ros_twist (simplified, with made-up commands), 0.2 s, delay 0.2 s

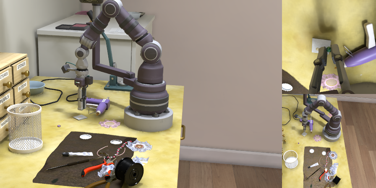R 159 -180 858, 0 0 -100, -87 -48 0, 9. Camera 881 1045 1337, -60 -74 -29, -78 62 4

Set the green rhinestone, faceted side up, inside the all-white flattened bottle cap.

twist: {linear: {x: 0.099, y: 0.197, z: 0.019}, angular: {x: -0.02, y: -0.01, z: 0.71}}
gripper: {position: 0.007}
